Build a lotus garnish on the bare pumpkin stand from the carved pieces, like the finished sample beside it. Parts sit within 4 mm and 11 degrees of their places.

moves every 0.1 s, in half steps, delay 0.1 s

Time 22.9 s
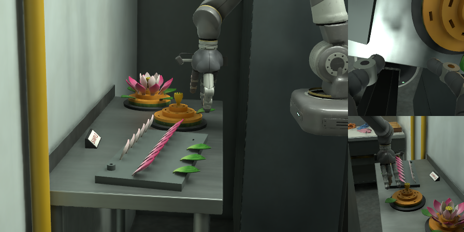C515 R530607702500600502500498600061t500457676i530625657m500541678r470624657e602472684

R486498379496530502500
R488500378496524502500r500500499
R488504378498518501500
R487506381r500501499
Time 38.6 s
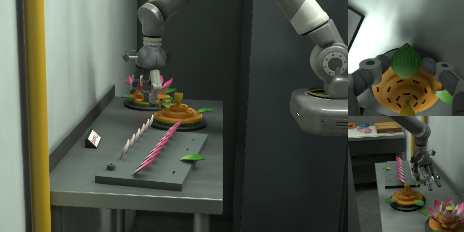C515 R485611727497600499467500595044t500465675i530612668m500532678r470611667e565490693

R499522503
R502510499
R502502499
hold
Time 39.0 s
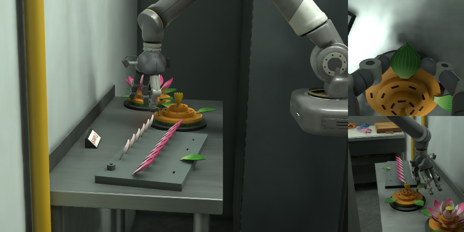C515 R484613727496600499467500594044t500465675i530612668m500532678r470611667e563491693

hold
R497504499501500497500
R497508499
R497510499501500497500
R498508501
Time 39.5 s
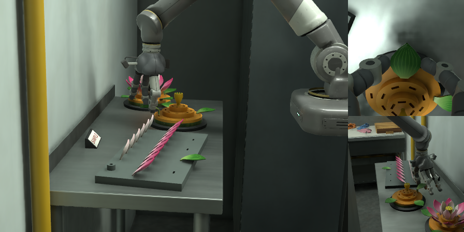C515 R484614727498600500467500594044t500465675i530612668m500532678r470611667e562493693

R500512500
R500514500
R500510500
hold
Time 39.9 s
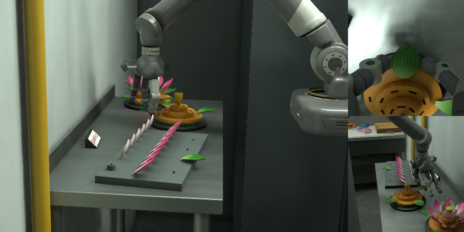C515 R484617727498600500467500594044t500465675i530612668m500532678r470611667e561494693

hold
hold
R500506500
R500512500m500498500r500499501
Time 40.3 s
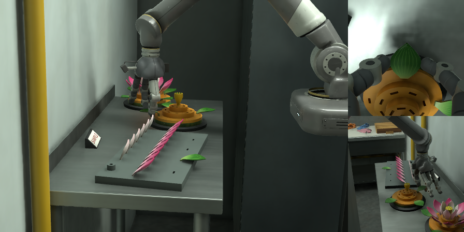C515 R484617727498600500467500594044t500465675i530612668m500532678r470611667e560494693

R500510500t500501500i500501499m500499500r500499500
Rt500499500i500501500m500501500r500500499
R497498499t500497500i500501499m500502500r500501499
Rt500496500m500503500
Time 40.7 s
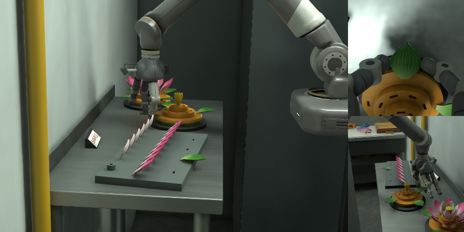C515 R484619727498600500467500594046t500464675i530611668m500533678r470611667e560494693

R497488499t500495500i500500501m500504500
R501474497t500494500i500507495m500507500r500506496
R505456488500502500500i500509493m500506500r500508495
R511448472i500506496r500508494
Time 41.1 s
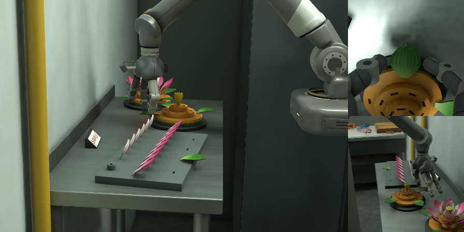C515 R484615726498600500467500595056t500459675i530614666m500538678r470615664e562492692

R518452442500506500500i500506495m500502500r500507495
R530464413500510500500i500506495r500505496
R535474392499514498500t500499500m500501500r500503497
R539482386499518498500i500503497
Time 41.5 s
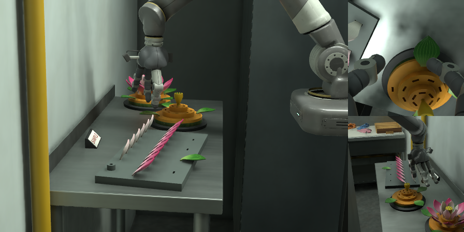C515 R489605711497600500473499596061t500457675i530623659m500541678r470624658e572484684

R540490384499520498500r500503497
R541494383499518498500i500502498r500503497
R540498384499518498500i500504496r500503497
R540502384500520500500i500504496r500503497
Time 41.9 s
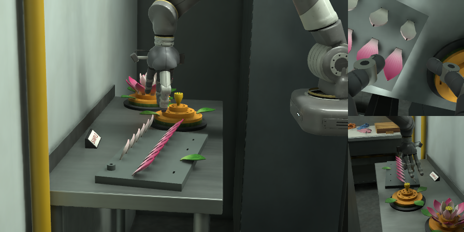C515 R498603685498600500488500599061t500457675i530622660m500541678r470620661e582479675

R540504384500520500500r500503497
R540506384499518498500i500504496r500503497
R537508383499518498500i500503497
R538512384499518498500r500506494
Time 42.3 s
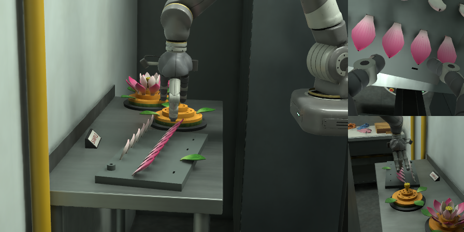C515 R507604656498600501504499600061t500457675i530622660m500541678r470618663e588478668

R539514386497518499500
R539516391498518501500
R533516402500514500500
R529518416500510500500i500503497
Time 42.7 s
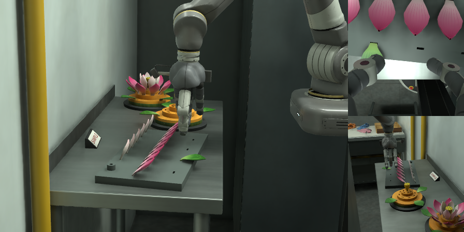C515 R515607634498600501516499599061t500457675i530621660m500541678r470619662e590479660

R522524437
R514526457497502499500
R505524479i500503497
R502520495
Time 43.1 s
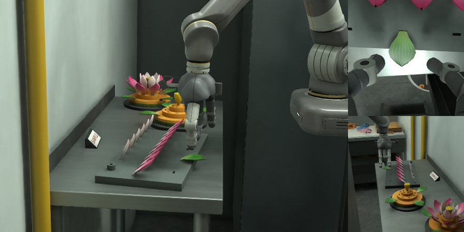C515 R519613622499600501520499598061t500457675i530620661m500541678r470619662e588481655

R500510500i500503497
Ri500503497
R500500500i500503497
Ri500503497
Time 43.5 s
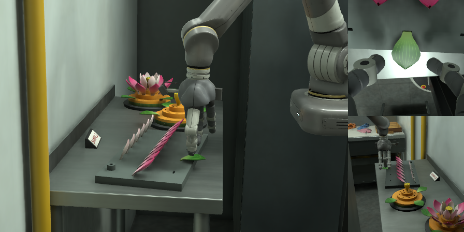C515 R519615621499600500520500598061t500457675i530617663m500541678r470619662e587481654

R501502502i500503497
R501512502i500504496
R500522500
R498530501i500506495
R498530501t500504500i500509492m500496500
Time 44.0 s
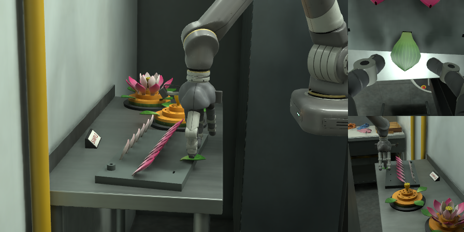C515 R519618621499600500520500598061t500457675i530615665m500541678r470619662e585483653

R500522500m500495500e486508498
R500514500t500504500m500495500
R501506502t500504500m500495500
Rt500504500m500495500
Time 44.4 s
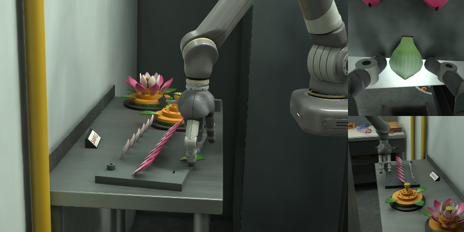C515 R519622622499600500520500598054t500460675i530619662m500537678r470619662e583484652

R500502500t500504500m500495500
Rt500504500m500495500
Rt500500501m500499500
Rt500502500i500503497m500496499r500504497
Ri500501499r500501499
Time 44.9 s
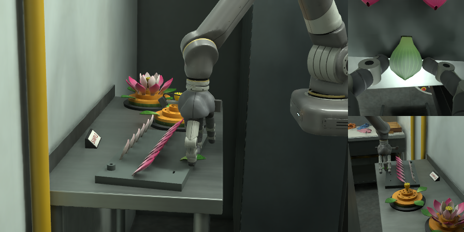C515 R519622622499600500520500598047t500463676i530619662m500534678r470619662e583484652

R500500500t500503499i500499500m500495499r500499500
R500490500r500497502
R500476500i500501499r500494504
R499456507i500503498r500493505
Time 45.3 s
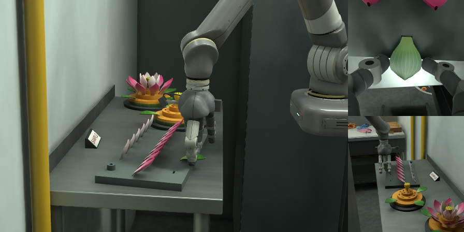C515 R519620622499600500520500598046t500464675i530613666m500533678r470617663e585483653

R500442522500504500500
R499440552500514500500
R500446583501524497500
R497456605501534497500
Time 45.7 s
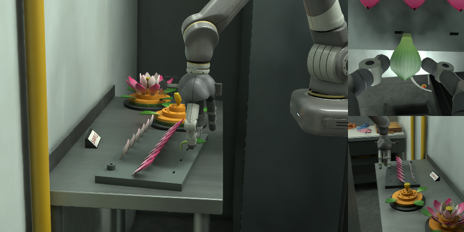C515 R519608633499600500530500595045t500464675i530616664m500533678r470611667e592478661

R497464614499542498500
R499472617499544498500
R498478620501544497500
R496484621501544497500
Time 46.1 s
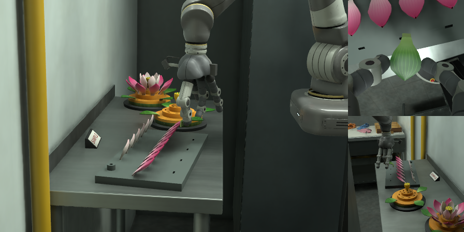C515 R519601655500600499556501583045t500464675i530617664m500532678r470611667e598474671

R498490620499544498500
R498496620499544498500
R498502620499544498500
R497508618501542497500
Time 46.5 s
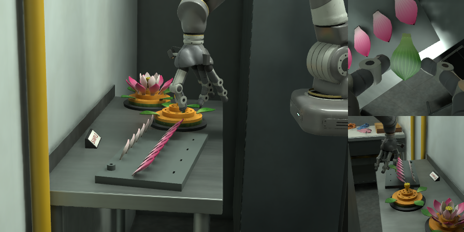C515 R518600682501600498580501559044t500464675i530617664m500532678r470611667e598474677

R497514614501540497500
R497524600500532500500
R498532580500520500500
R499540552500510500500
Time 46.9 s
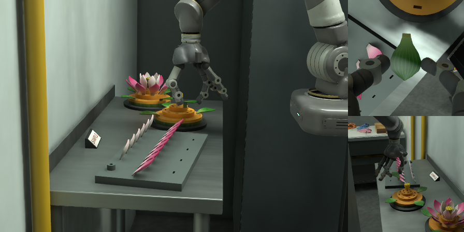C515 R518605707501600496594500534044t500464675i530617664m500532677r470611667e589476679

R499544525
R500536509503502501500
R501522502
R501510497
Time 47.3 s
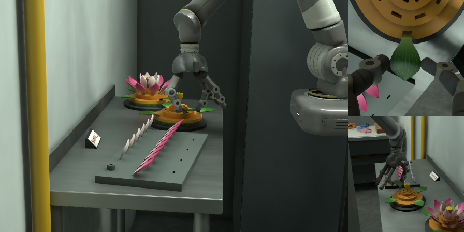C515 R517613711501600497595500532044t500464675i530617664m500532677r470611667e583479679

hold
hold
hold
R502506499503500501500
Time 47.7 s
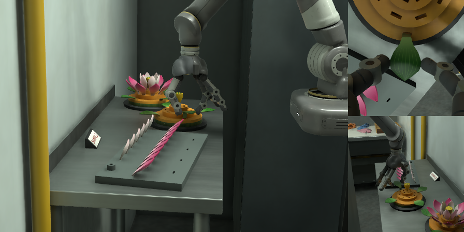C515 R517613710501600497595500532044t500464675i530617664m500532677r470611667e583479679

R504510498504500500500
R501510497
R500508500
R500512500
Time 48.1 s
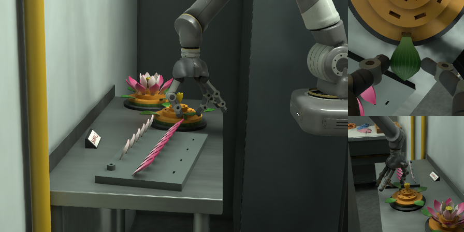C515 R518615710501600499595499532044t500464675i530617664m500532677r470611667e582479678

R500514500
R500510500
hold
hold
